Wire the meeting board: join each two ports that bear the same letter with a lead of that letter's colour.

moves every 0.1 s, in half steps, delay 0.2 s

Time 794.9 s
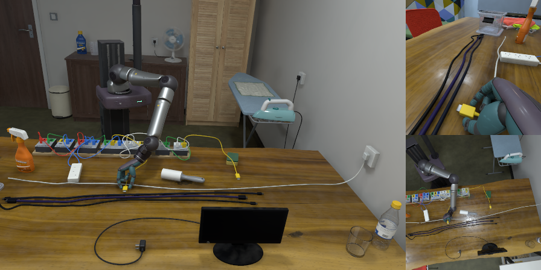C526 R423724553505584446400500491011t517528625i516565625m506543574r490540566l478539560e462624652

Rt498505500i500495500
Rt498505500i500495500
Rt498505498i500495498r500500499
Rt499512496i501489496m500500497r500500497l501500498
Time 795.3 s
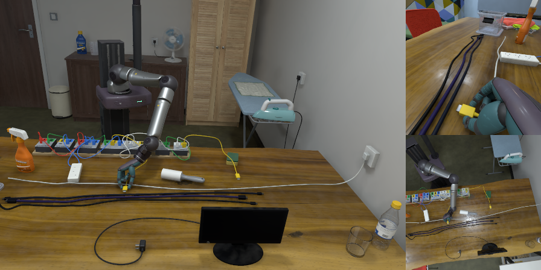C526 R423723553505584446400500491008t517530625i516563626m506543574r490540566l478539560e462624652

Rt500518493i503483493l501500497
Rt500519494i503483494m500500497r500500497
Ri503483494m500500497r500500497l501500497
Rm500500497r500500497
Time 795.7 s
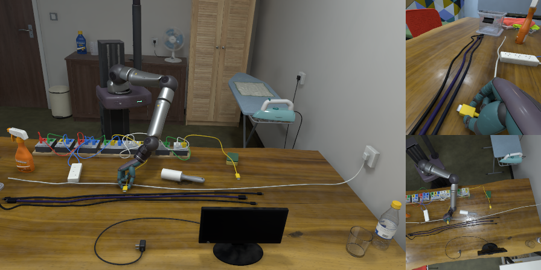C526 R423724553505584446400500491006t517531624i516562625m506543572r490540563l479539557e462625652

Rm500500497r500500497l500500498
Rm500500497r500500497l500500498
hold
Rm500500497r500501497l500501498
R496500500t500522492i503479492m500500497l500501498
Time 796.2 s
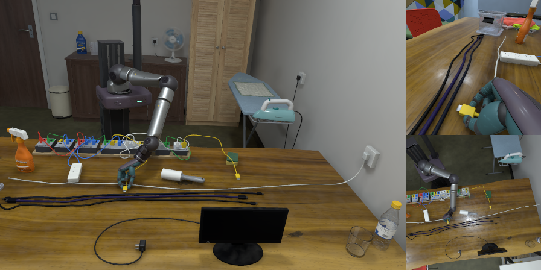C526 R423724553505584446400500491006t517531624i516561625m507544567r490540559l479539554e462624652

R496490502t502533485i505469485
R494474502t503535484i506468484m500501498r499501499l500501499
R492442506504500504500t503531486i506470485m500501498l500501499
R485412511509502510500t502523491i504477490r500501499
R473382517515502515500t501515495i503484495m500501498r500501499l500501499e486398505
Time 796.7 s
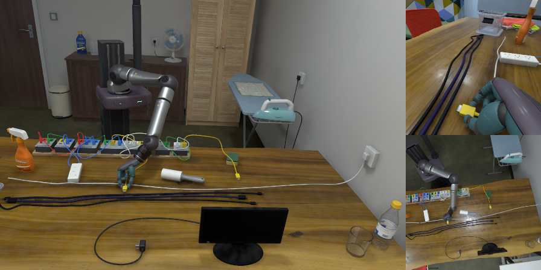C526 R423721553505584446400500491006t516532624i516561625m507544564r490541557l478541552e462621652

R457368526521502521500i500484494m500501499
R440370539529504524500t505518494i496480492r500502499
R421386552538506528500t506522492i500476490
R403412565542506528500t506526490i504474489m500500501
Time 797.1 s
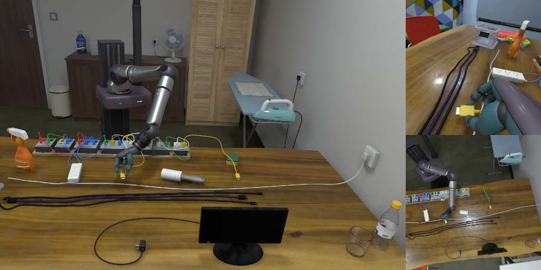C526 R418701557496589455401491491007t514532624i517562625m507545562r490542556l478542551e459602654

R390434572546506528500t505530488i506471487
R380456579547506523500t503533485i506468484
R376468581549508521500t502534484i507467483
R372480581549508515500
